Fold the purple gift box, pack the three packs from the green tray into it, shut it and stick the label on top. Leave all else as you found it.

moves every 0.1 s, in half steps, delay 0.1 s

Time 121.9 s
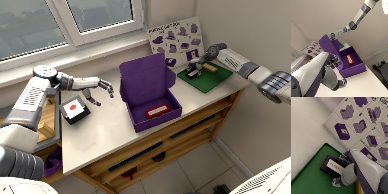C546 R570645433500600500443500582059t515508625i521582625m504582626r487582622l473581609e617599339 L444604345537593493416530455050t516486624i521421625m504421625r488420622l472418609e424568263

Rt500504500i500495500m500494500r500495500l500495500
Rt500499500i500501500m500494500r500495500l500495500
Rt500503500i500498500m500499500r500499500l500499500
Rt500510499i500496499m500499499r500499500
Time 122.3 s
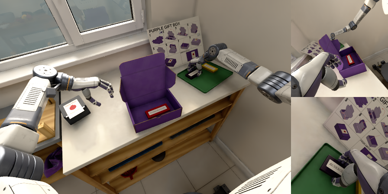C546 R570645433500600500443500582053t516509625i521577626m504577626r487577622l473574609e617599339 L444604345537593493416530455050t516486624i521421625m504421625r488420622l472418609e424568263

Rt500517498i500492499m500499499r500499500
Rm500498499
Rt500516498i499491499m501495499l500498500
Ri499490499m501494499r501497499
R500496500
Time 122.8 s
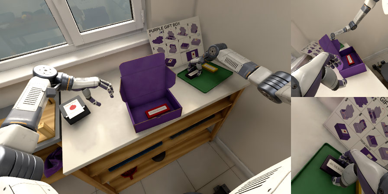C546 R570645433500600500443500582050t516512624i521577625m504577625r487577622l473573609e617599339 L444604345537593493416530455050t516486624i521421625m504421625r488420622l472418609e424568263

R500484500t499515498m500495499
R500460500
R500422498
R497402482
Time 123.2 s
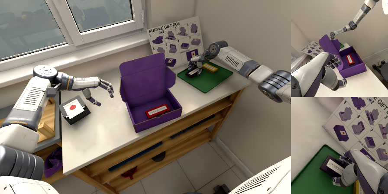C546 R570642433500600499443501582049t516512624i521576626m504576625r488576621l473572609e618598340 L444605345537593493416530455050t516486624i521421625m504421625r488420622l472418609e424568263

R489410449500504500500
R483440413500508500500
R480468391500510500500e564520462
R477482383498510500500
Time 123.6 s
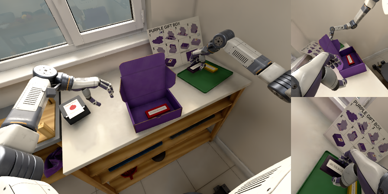C546 R567625421500600500446500584049t515512624i521576626m504576625r488576621l473572609e625597338 L444605345537593493416530455050t516486624i521421625m504421625r488420622l472418609e424568263

R477490381498510500500
R475490379498510500500
R475492379498512500500
R475490379498512500500
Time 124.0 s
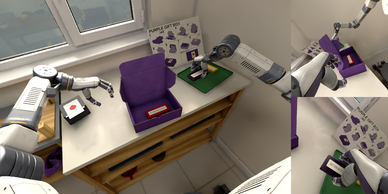C546 R562622398500600500452500588049t515512624i521576626m504576625r488576621l473572609e636601330 L444604345537593493416530455050t516486624i521421625m504421625r488420622l472418609e424568263

R477490379498510500500
R475490379498510500500
R469492382498510500500
R456492390498510500500
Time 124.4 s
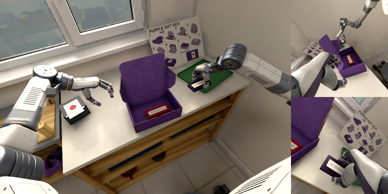C546 R558620375500600500459500591049t515512624i521576626m504576625r488576621l473572609e639604325 L444604345537593493416530455050t516486624i521421625m504421625r488420622l472418609e424568263

R431494408498510500500
R408496427498510500500
R391498444
R383498455
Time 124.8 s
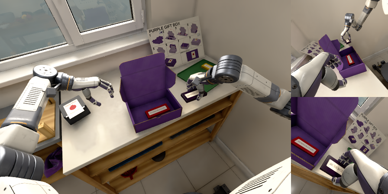C546 R544619358500600500465500594049t515512624i521576626m504576625r488576621l473572609e627611325 L445604345537593493416530455050t516486624i521421625m504421625r488420622l472418609e424568263

R383498457500500500500
R384500463
R384504477
R388514498
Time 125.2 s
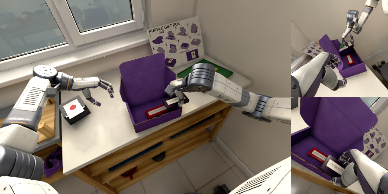C546 R520619350500600500466500594049t515512624i521576626m504576625r488576621l473572609e602615329 L444604345537593493416530455050t516486624i521421625m504421625r488420622l472418609e424568263

R401536526e432490502
R424560542
R456590539
R483602521
